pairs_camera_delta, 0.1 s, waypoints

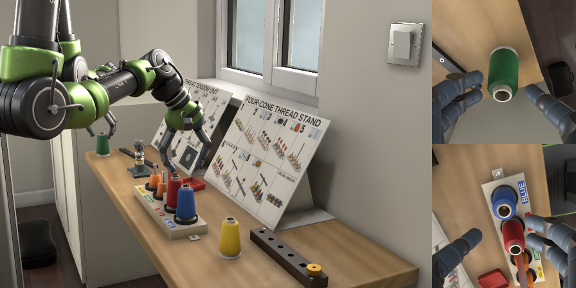R -73 47 1124, 0 96 27, -97 6 -24, 48, tips 0 -33 145, 12 32 146, -12 32 146. L -418 -40 1721, 2 86 51, -100 -3 9, 46, tips 0 32 145, 12 -31 146, -12 -31 146. Base. Camera 513, 1 -96 -27

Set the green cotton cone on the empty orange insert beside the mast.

R: position x=+1 y=+0 z=+0 rotation rx=+0.0 ry=+0.0 rz=+0.1 grip=+1 thumb thumb_x=+0 thumb_y=+1 thumb_z=+0 index index_x=+0 index_y=+0 index_z=+0 middle middle_x=+0 middle_y=+0 middle_z=+0 | L: position x=+0 y=+22 z=+12 rotation rx=+0.1 ry=+0.0 rz=+0.0 grip=-13 thumb thumb_x=+0 thumb_y=-8 thumb_z=+0 index index_x=+0 index_y=+6 index_z=+0 middle middle_x=+0 middle_y=+6 middle_z=+0 | base forward=+0 left=+0 turn_left=+0.0
